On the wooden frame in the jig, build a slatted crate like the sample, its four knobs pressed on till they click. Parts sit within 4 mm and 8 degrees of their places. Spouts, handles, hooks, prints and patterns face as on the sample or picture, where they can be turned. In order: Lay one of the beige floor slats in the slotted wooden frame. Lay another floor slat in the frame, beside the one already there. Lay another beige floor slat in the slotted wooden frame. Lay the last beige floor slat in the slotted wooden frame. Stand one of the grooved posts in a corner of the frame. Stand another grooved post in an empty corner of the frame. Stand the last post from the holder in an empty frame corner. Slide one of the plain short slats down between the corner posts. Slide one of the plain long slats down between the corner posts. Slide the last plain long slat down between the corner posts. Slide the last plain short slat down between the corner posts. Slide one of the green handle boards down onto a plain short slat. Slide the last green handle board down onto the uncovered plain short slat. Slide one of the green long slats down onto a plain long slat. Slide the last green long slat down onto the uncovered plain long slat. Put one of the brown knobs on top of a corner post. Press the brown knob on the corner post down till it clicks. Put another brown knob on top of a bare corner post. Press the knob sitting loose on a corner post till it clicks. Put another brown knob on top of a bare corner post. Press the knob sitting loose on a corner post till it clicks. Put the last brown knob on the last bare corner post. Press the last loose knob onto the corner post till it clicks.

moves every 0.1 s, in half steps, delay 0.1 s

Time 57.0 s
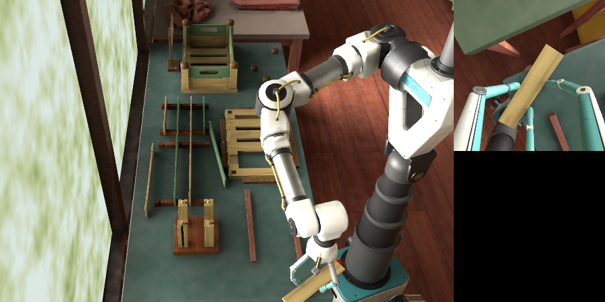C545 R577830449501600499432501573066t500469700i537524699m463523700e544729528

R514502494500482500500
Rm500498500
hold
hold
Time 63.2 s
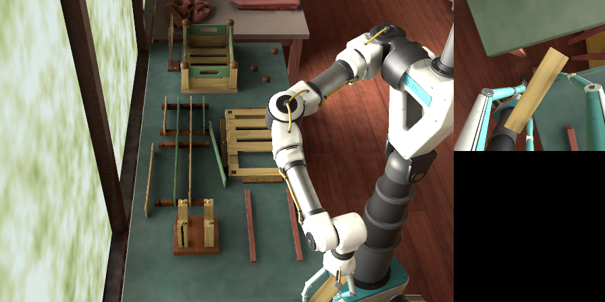C545 R587831441502600498426503568098t500483700i565537700m436538699e551731519

hold
R502498501
R502494501
R502484501
R501472502
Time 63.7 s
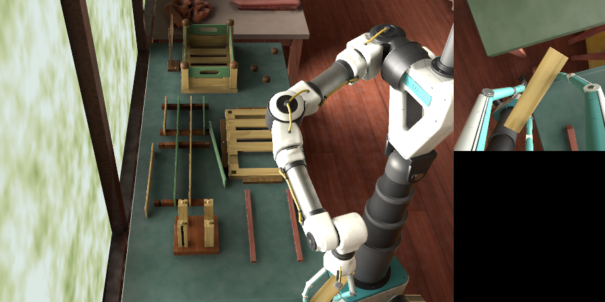C545 R587830441502600498426502568097t500482701i564536700m436537700e551731519

R498460514500502500500
R490454534500506500500
R475454570500512500500
R465458604500518500500
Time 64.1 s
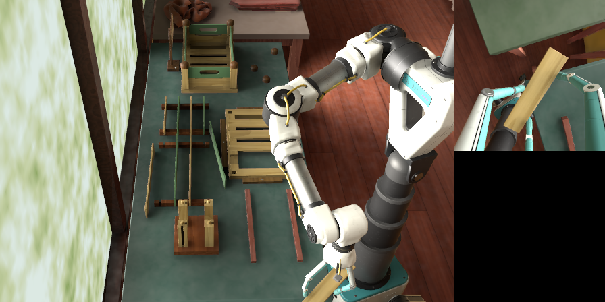C545 R586823445502600498428503570097t500482701i564536700m436536700e546726524

R454468632500524500500e432460617
R450476648500526500500
R448484654502526501500
R448488654502526501500
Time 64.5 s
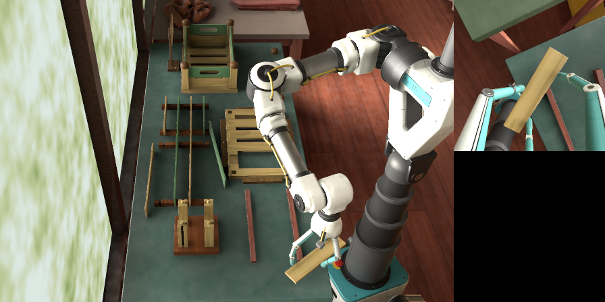C545 R578819465501600497437503578097t500482701i564536700m436536700e538721539

R448490654502528501500
R449494652502528499500
R448496654502528499500
R449498652502526499500e498480668
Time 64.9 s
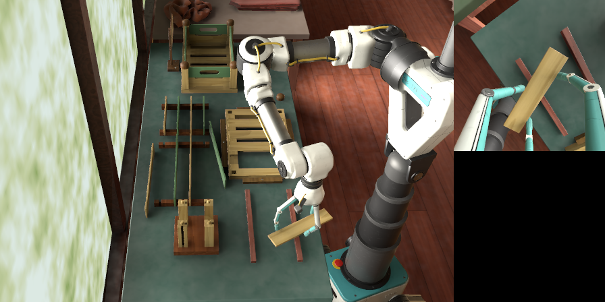C545 R568818495501600497452503588097t500482701i564536700m436536700e530717572

R449498652502526501500
R449498652502526501500
R449500652502528501500
R449502652502528501500e556490677
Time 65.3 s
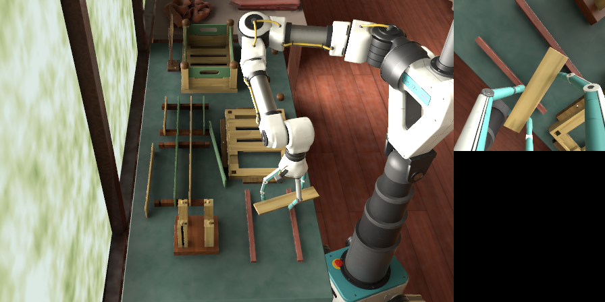C545 R560818517500600497464503593097t500482701i564536700m436536700e531714594

R449504652502528501500e571490676
R449506652502526501500e585492669
R450508648502526501500e595500656
R452510640502524501500e600504640
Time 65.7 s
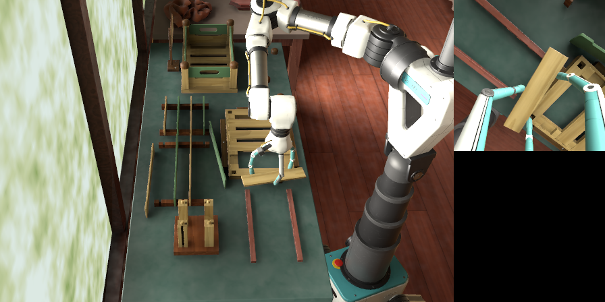C545 R549819546500600497481503598097t500482701i564536700m436536700e546713630

R458514621502522501500e592506613
R466516599502518501500
R479520571502512501500
R487520544502508501500
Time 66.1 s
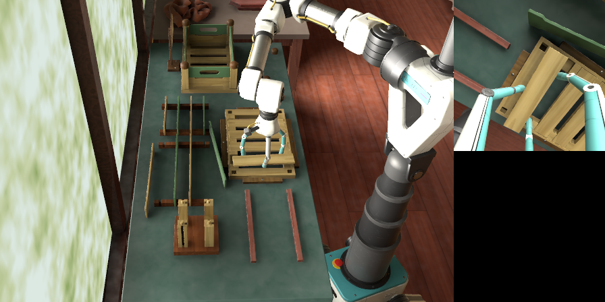C545 R543822563500600497492503600097t500482701i564536700m436536700e557714644

R494514521
R498506508502502501500
hold
hold
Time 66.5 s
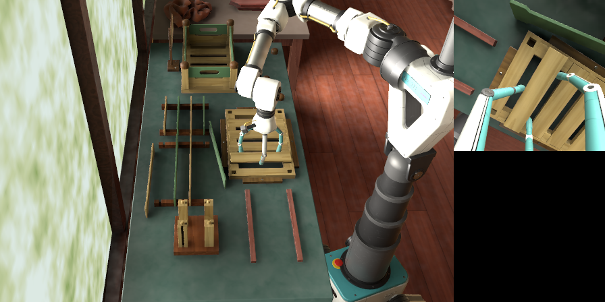C545 R542824567500600498495502600097t500482701i564536700m436536700e561715647

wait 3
R503496497
hold
hold
R502498499
R502500499498502499500
R502502499
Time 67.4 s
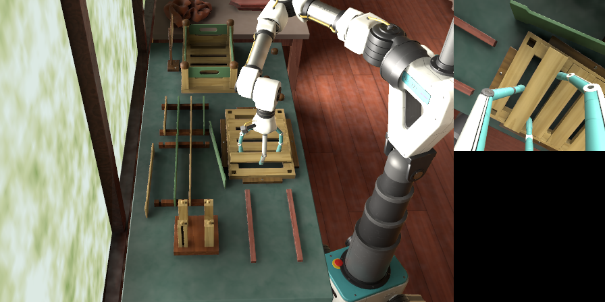C545 R542824567499600498495502600097t500482701i564536700m436536700e561715647

R502504501
R502506499
R502508499
R502510499
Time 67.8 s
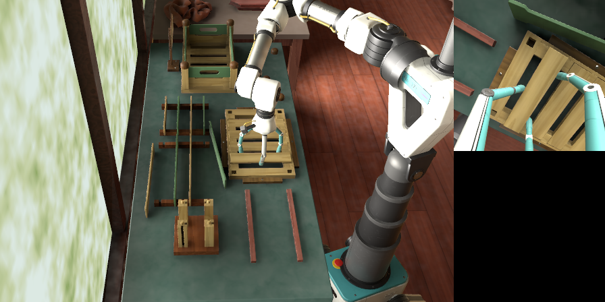C545 R542825567500600497495503600097t500482701i564536700m436536700e561715647

R502510499
R502508499
hold
hold
